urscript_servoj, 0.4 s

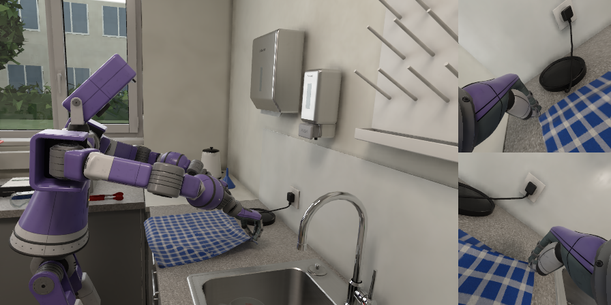R joints 96 30 -112 73 38 -40 80, 652 -149 973, 21 0 -98, 98 0 21, 0, tips 17 43 123, 21 52 125, 3 47 126, -12 47 122. L joints 73 44 -72 77 37 -43 48, 636 251 974, 20 -1 -98, -98 0 -20, 0, tips 14 -41 125, 21 -49 125, 4 -49 125, -13 -51 122. Torso joints 524. Camera 220 -1231 1524, 28 94 -19, 96 -28 4
servoj([1.6759, 0.5208, -1.9560, 1.2794, 0.6638, -0.6906, 1.3885]) # right
rq_move(255) # right
set_thumb([0.017, 0.043, 0.123]) # right
set_index([0.021, 0.052, 0.125]) # right
set_middle([0.003, 0.047, 0.126]) # right
set_ring([-0.012, 0.047, 0.122]) # right
servoj([1.2683, 0.7699, -1.2648, 1.3427, 0.6521, -0.7589, 0.8329]) # left
rq_move(255) # left
set_thumb([0.014, -0.041, 0.125]) # left
set_index([0.021, -0.049, 0.125]) # left
set_middle([0.004, -0.049, 0.125]) # left
set_ring([-0.013, -0.051, 0.122]) # left
set_torso([0.524])

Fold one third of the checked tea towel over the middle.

servoj([1.6721, 0.5215, -1.9562, 1.2771, 0.6616, -0.6876, 1.3888]) # right
set_thumb([0.017, 0.057, 0.116]) # right
set_index([0.020, 0.042, 0.121]) # right
set_middle([0.005, 0.040, 0.122]) # right
servoj([1.2668, 0.7669, -1.2651, 1.3364, 0.6527, -0.7556, 0.8306]) # left
set_thumb([0.015, -0.044, 0.124]) # left
